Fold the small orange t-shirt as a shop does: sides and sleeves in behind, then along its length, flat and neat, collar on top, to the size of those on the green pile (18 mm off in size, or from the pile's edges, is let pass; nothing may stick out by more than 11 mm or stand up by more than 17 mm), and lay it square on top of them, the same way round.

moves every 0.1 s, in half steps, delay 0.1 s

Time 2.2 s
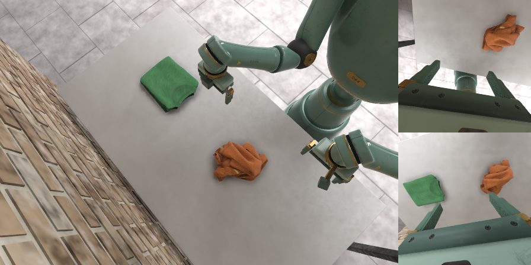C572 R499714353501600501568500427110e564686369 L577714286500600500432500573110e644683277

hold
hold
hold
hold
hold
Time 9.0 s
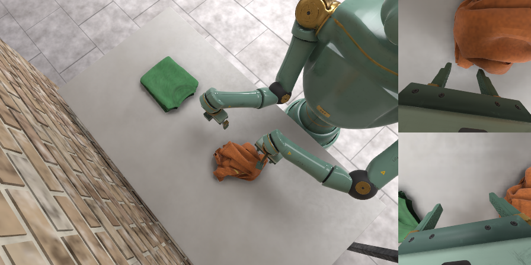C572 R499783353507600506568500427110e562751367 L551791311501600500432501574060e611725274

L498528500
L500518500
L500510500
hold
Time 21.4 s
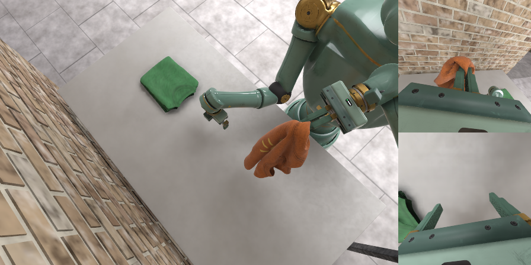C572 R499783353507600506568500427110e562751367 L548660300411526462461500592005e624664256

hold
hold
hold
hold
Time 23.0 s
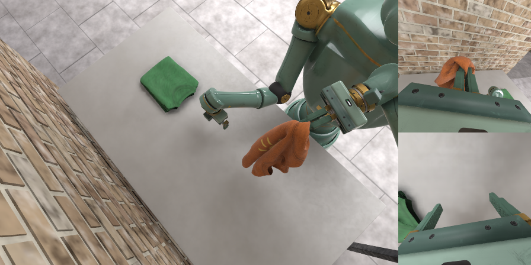C572 R499783353507600506568500427110e562751367 L548660300411526462461500592005e624664256

hold
hold
hold
hold
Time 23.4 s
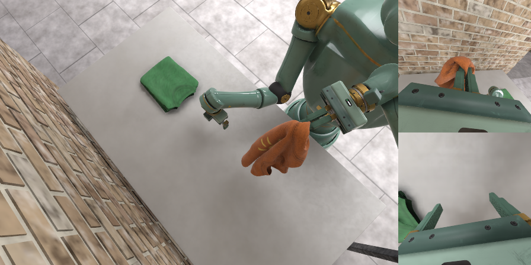C572 R499783353507600506568500427110e562751367 L548660300411526462461500592005e624664256

hold
hold
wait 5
R500500504502494500500
R498500508504488502500
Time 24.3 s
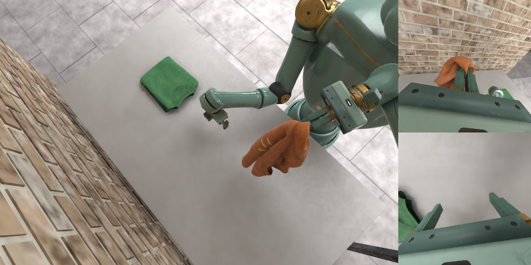C572 R499783353507600506568500427110e562751367 L548660300411526462461500592005e624664256

R495500512506480502500
R495502518510474502500
R493502522512466505500
R491502526516458505500
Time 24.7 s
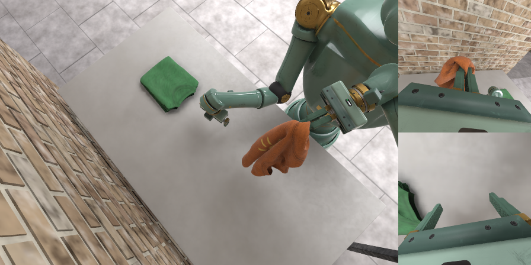C572 R498784356504599513579505439110e562751368 L548660300411526462461500592005e624664256

R489500532518450503500e501510516
R487500533522442501500e501510518
R482498535526436499500e501512520
R480496537530430497500e501512522
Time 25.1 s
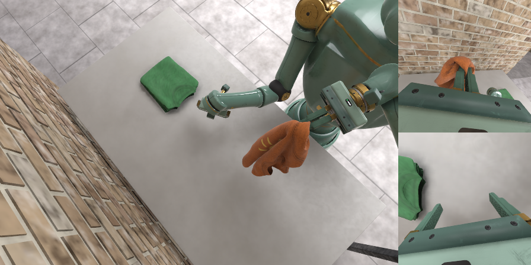C572 R495784362495596526596512474110e562753371 L548660300411526462461500592005e624664256

R480494539534426495500e503514524
R478490537538420492500e505514526
R477488535545416488500e505516528
R473484531551412484500e505514530
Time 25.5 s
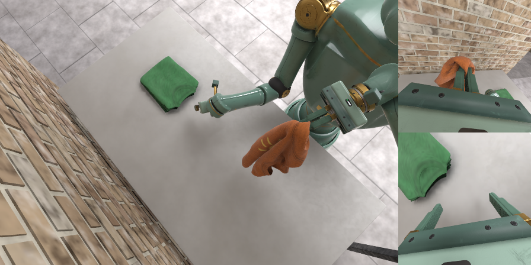C572 R491782370481588543595505532110e563756376 L548660300411526462461500592005e624664256

R473482529557408480500e507516532
R471480523563406477500e509516534
R471478517569406473500e509516534
R472474509575406469500e508514536
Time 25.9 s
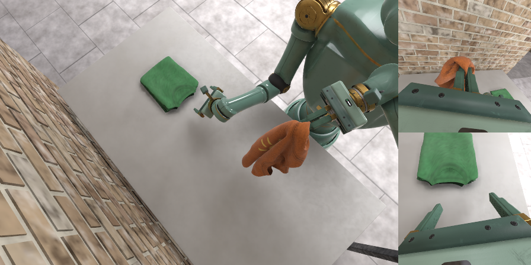C572 R485778376459571557553468578110e564759382 L548660300411526462461500592005e624665256

R474474499581408467500e510514540
R478474489590410466500e510514542
R481476479598412466500
R481472471607412469500
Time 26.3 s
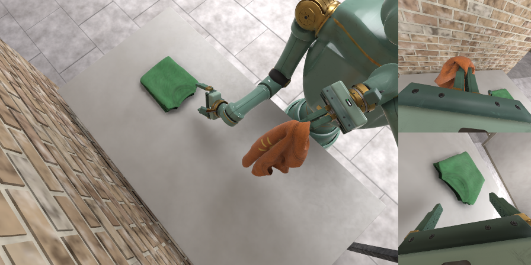C572 R480773374435548558489418556110e566762390 L548660300411526462461500592005e624664256

R478456459627412477500
R473424439648414500500
R476394413655422533500e475502577
R489378389642428560500e459494580
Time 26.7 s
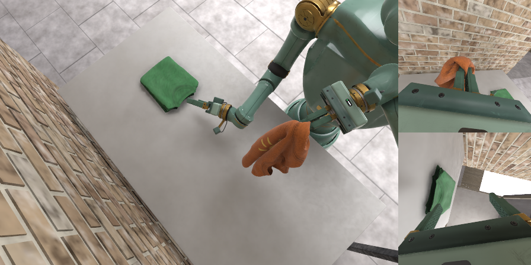C572 R474761364407507536476416452110e567764401 L548660300411526462461500592005e624664256

R509386374619432573500e443484582
R525406373595430574500e427474581
R535434381577426565500e417462581
R540466396572424551500e413450578
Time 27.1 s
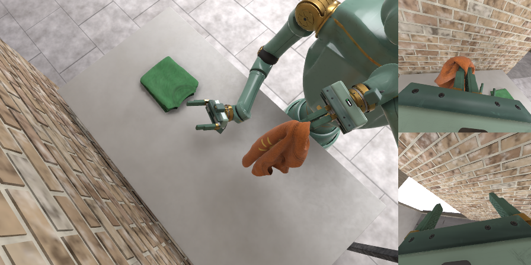C572 R477740338416455471540482410110e556761417 L548660300411526462461500592005e624664256

R542502418572430539500e413438576
R534530447573440525500e417428577
R519534479568450511500e421418575
R508516506554460496500e427410571
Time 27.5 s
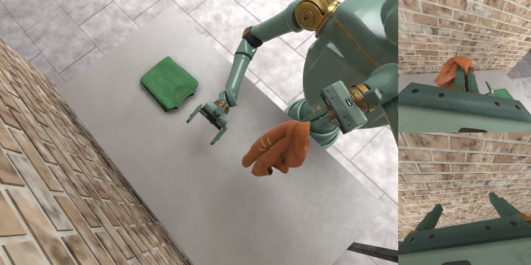C572 R484742323452468418574535443110e539750432 L548660300411526462461500592005e624664256

R509494520543468484500e437404565
R519480527535472475500e447400560
R533480529533474471500e456400554
R541484532531476471500
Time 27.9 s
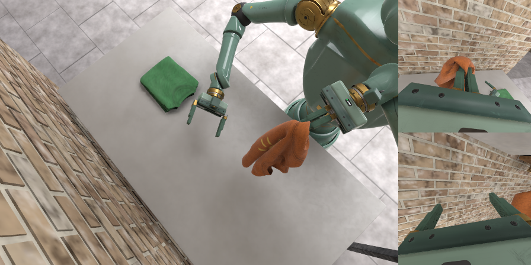C572 R487742327471500404589538474110e527732445 L548660300411526462461500592005e624664256

R549486532531476473500
R553488534531478475500
R556490538529482477500
R556494538529484477500
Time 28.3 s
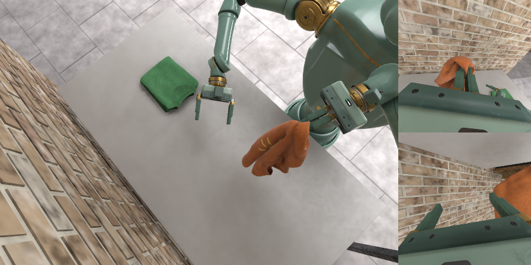C572 R497740334489526404597524496110e522713454 L548660300411526462461500592005e624664256

R553496536527486479500
R549496534523488481500
R545496532521490483500
R539494530517490485500
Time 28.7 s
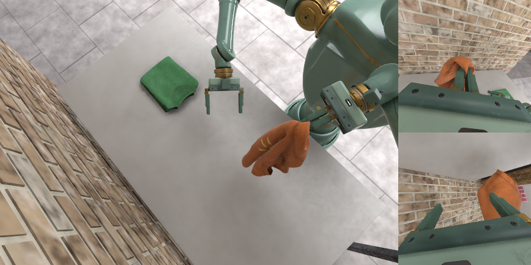C572 R508740342503544410599510508110e521699459 L548660300411526462461500592005e624664256

R531494523512492489500
R523496517510494492500
R515498513508496494500
R510498506
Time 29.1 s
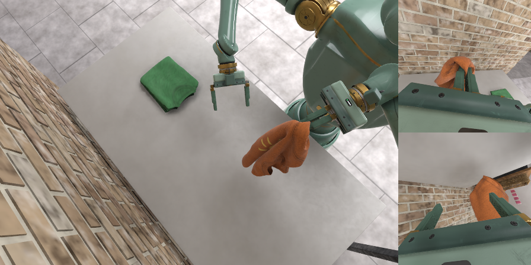C572 R514740347511552415599501513110e522691461 L548660300411526462461500592005e624664256

hold
R502498500
hold
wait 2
R512510499496506500494
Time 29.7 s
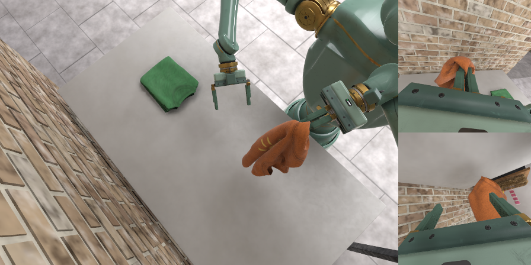C572 R515740348512553416599500514110e522689462 L548660300411526462461500592005e624664256

R524518495494512500482
R526520493492512500500
R524516493492510500500
R524514493494508500500
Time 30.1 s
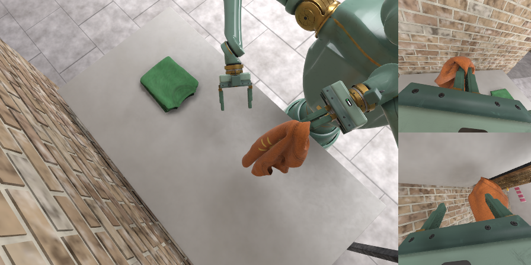C572 R519743346506549413600501507092e522690462 L548660300411526462461500592005e624664256

R524512493494508500500
R524512495494508500488
R532520489490510500500
R543528480486518499490
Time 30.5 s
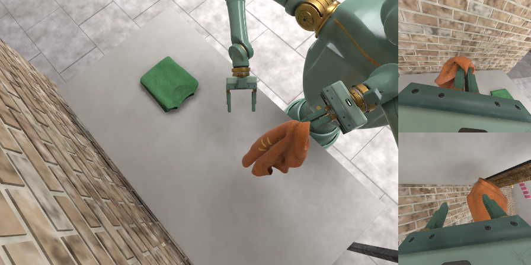C572 R524746345501545411600501501080e522695462 L548660300411526462461500592005e624664256

R547530472484524501500
R545528470484526501500
R545528466484524501500
R546530462486522501496
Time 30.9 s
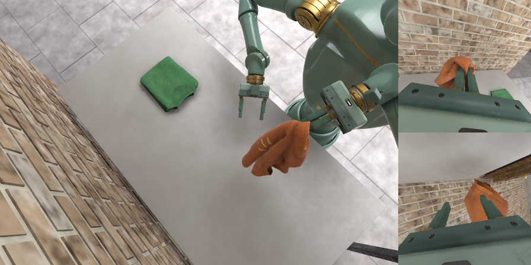C572 R533753339486535407599500485070e533721462 L548660300411526462461500592005e624664256

R544526460488520503500
R542522460490518502500
R535516465492514502500
R527512473494510502500
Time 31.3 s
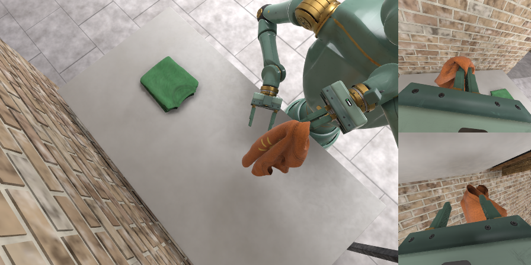C572 R542758331472527408596500471066e556746455 L548660300411526462461500592005e623664256

R517506485496506502500
R508504494498504500500
hold
hold
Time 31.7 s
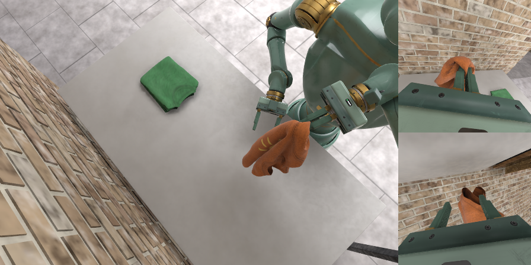C572 R545760328468524409594500467066e566752450 L548660300411526462461500592005e623664256

R498498498
R496500490
R495504480
R491508468
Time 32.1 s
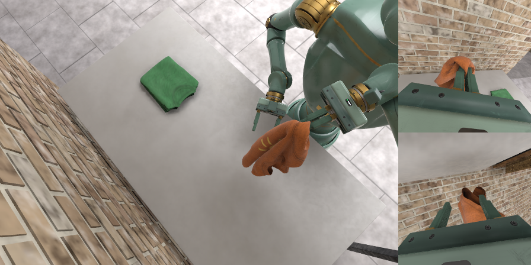C572 R544760327468524409594500467066e566753449 L548660300411526462461500592005e624664256

R488510457
R486510455e476516455
R486510455
R488510459
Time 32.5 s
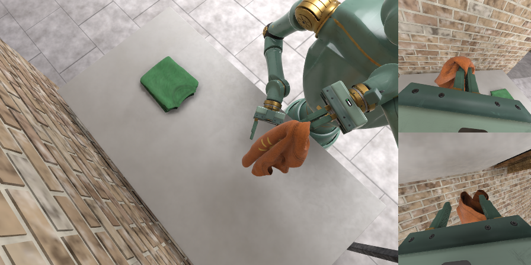C572 R541762318468524409594500467066e563757441 L548660300411526462461500592005e624664256

R492508464
R493506472
R495504480
R496502490
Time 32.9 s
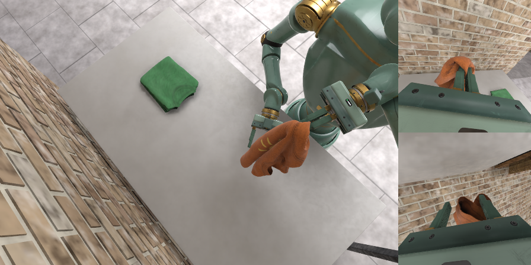C572 R539764311468524409594500467066e561759433 L548660300411526462461500592005e624664256

hold
hold
hold
hold
hold
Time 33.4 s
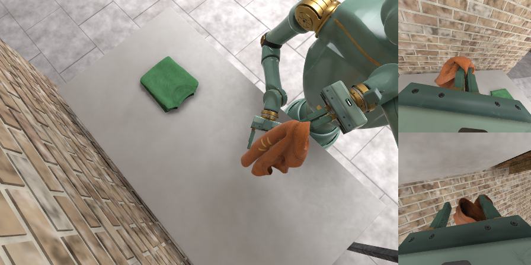C572 R539764310468524409594500467066e560760432 L548660300411526462461500592005e624664256

hold
hold
R502498500500500500477
hold
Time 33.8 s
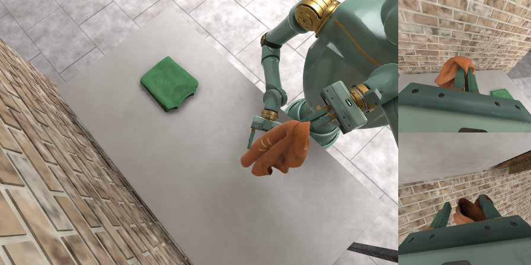C572 R539764310468524409594500467066e560760432 L548660300411526462461500592005e624664256

hold
R500500500
R500500500500500500490
R500500500500500500490
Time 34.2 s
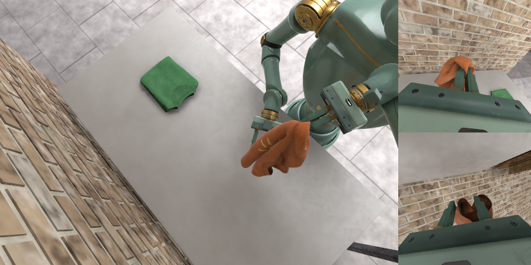C572 R539764310468524409594500467043e560760432 L548660300411526462461500592005e624664256

R500498500500500500490
hold
R500498500500500500497
hold
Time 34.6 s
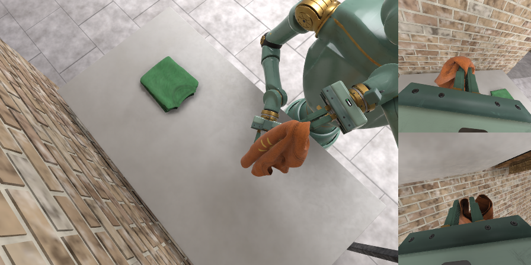C572 R539764310468524409594499467023e560760432 L548660300411526462461500592005e624664256

hold
R502500502
R502500502500500500490
R500500500500500500490
R500500500500500500495
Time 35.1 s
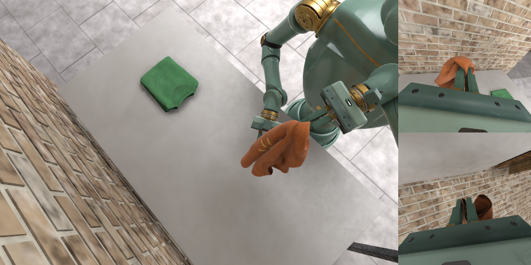C572 R539764310468525409594499467010e560760432 L548660300411526462461500592005e624664256

R500500500500500500495
R500498500500500500495
R500498500
hold
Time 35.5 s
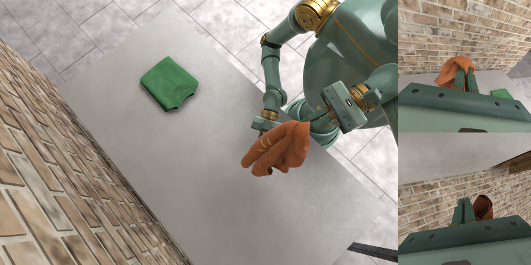C572 R539764310468525409594499467003e560760432 L548660300411526462461500592005e624664256

hold
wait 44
Re486494503
R502500502e460486504
Re438478503
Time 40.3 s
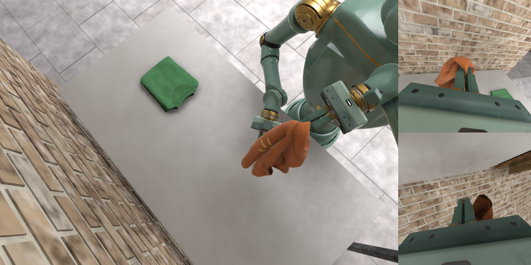C572 R539764310468525409594499467003e559759432 L548660300411526462461500592005e624664256

Re428472499
Re426468495
R500500500500498500500e426464491
Re429462485
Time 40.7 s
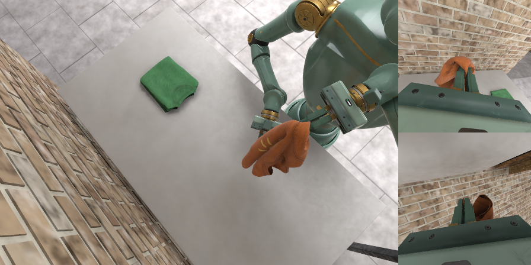C572 R539764310468524409594499467003e546754432 L548660300411526462461500592005e624664256

Re431460481
Re435458477
Re439456473
R498496500502500500500e447458472 L504500496500502500500
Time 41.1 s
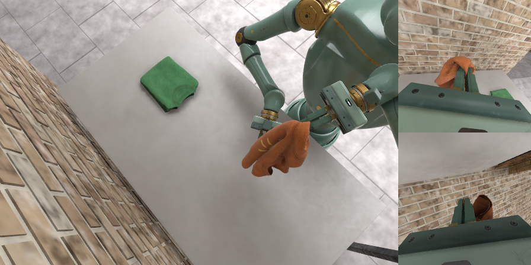C572 R539764310468524408594499467003e532746428 L548660300411526462461500592005e623664256

R490484498506502498500e461468476 L511500482500502498500
R482466491508504496500e471476479 L518500463502502496500
R477446487512508495500e471474475 L526504445504502492500
R473434487516508493500 L533506435504502490500
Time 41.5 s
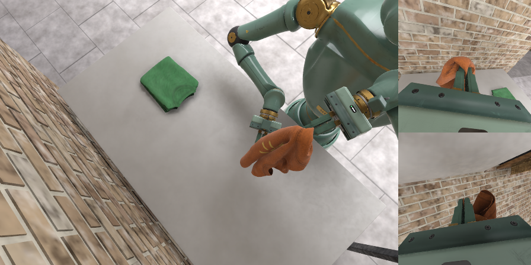C572 R536759309466528410594499465003e523739423 L550660294412529463462500592005e627667254

R473430487518508493500 L535508431504502490500
R474432489518508493500 L533510433504502490500
R476432491518510493500 L531510437505502488500
R480430491516510491500e474468449 L533512441505500488500
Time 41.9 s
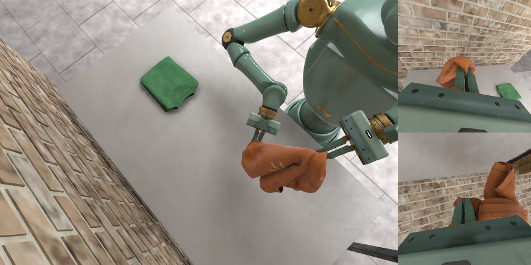C572 R530745307463541417591499459003e517733416 L557663280413536466463500593005e640673247

R484430493516508491500 L532512447502500490500
R488430497518508493500 L532514451502502490500
R494430500518508493500 L534514455505502488500
R498428500514508493500 L536514459505502488500e544518494
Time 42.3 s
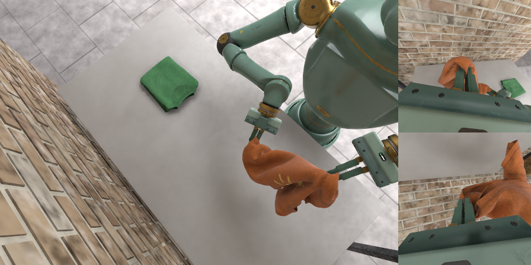C572 R527731305461553425589499454003e512726406 L563666269416544468464500593005e652678244

R500428502512508495500 L536518463505502488500
R500426504508508496500 L533522467505502486500
R502426502508506496500e480426461 L533526469505502486500
R504426502506504494500e481416467 L533530469505502484500
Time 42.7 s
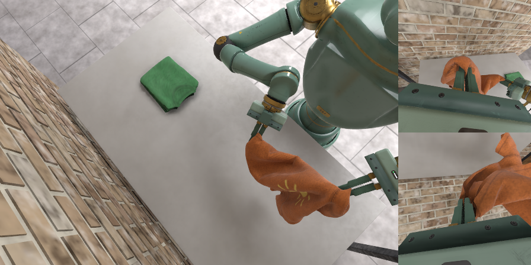C572 R527715306459560431586500449003e509716395 L571670262420553470465500594005e661681242

R506426504506506496500 L531534469507502484500
R508426506506506496500 L529538471507502486500
R510426506508504496500 L529540473505502486500
R512426508508504494500 L529544475505502486500
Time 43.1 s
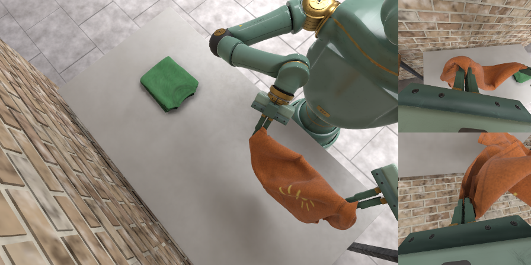C572 R528700306459564435584500446003e505699389 L577678255426562474467500594005e670684243

R514424509506506494500 L527548477505502484500
R516426511506506496500 L525548479505502484500
R518432511506504496500 L521546483505502486500
R518440511506504496500e512432495 L519540487505502488500
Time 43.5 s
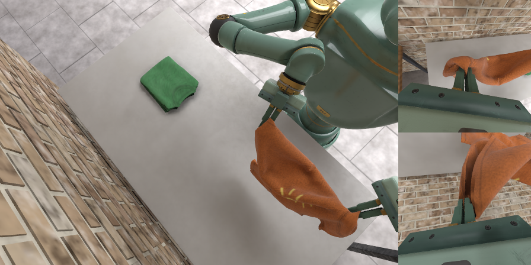C572 R531685308459568440582500443003e506680386 L582687250433570477468500595004e676687243

R516452509e512452495 L514532491502502492500
R512468507502502498500 L508522494502502494500
R506484504 L504510498
hold
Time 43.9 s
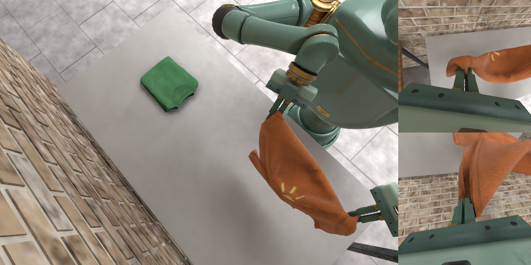C572 R534676310459571442581500442003e508668385 L585694249436574480469500595004e680689244

hold
hold
hold
hold
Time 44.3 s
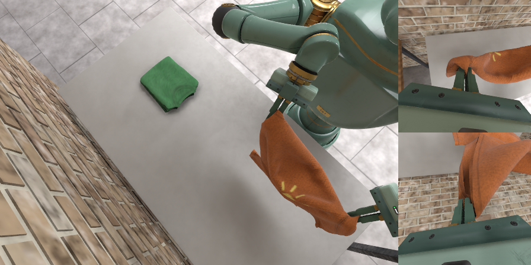C572 R534676310459571442581500442003e508668385 L585694249437575480469500595004e680689244

hold
hold
hold
hold
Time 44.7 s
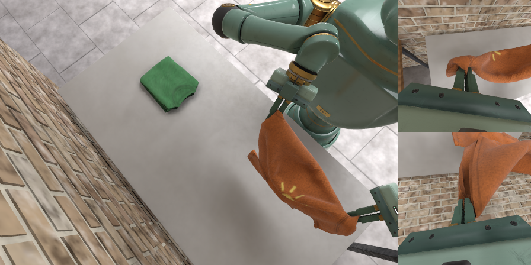C572 R534676310459571442581500442003e508668385 L585694249437575480469500595004e680689244

hold
hold
hold
hold
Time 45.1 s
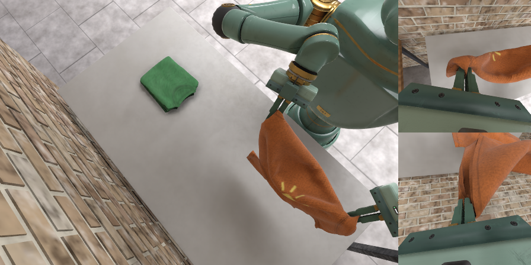C572 R534676310459571442581500442003e508668385 L585694249437575480469500595004e680689244

hold
hold
hold
hold
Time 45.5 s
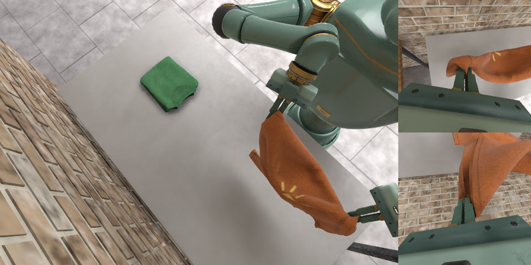C572 R534676310459571442581500442003e508668385 L585694249437575480469500595004e680689244

hold
hold
hold
hold
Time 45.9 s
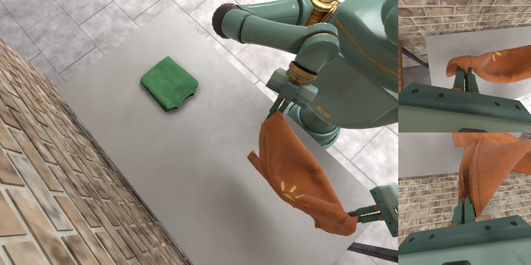C572 R534676310459571442581500442003e508668385 L585694249437575480469500595004e680689244

hold
L500500500500500500540
L500500500500500500540
L500500500500500500540
L502498502500500500522
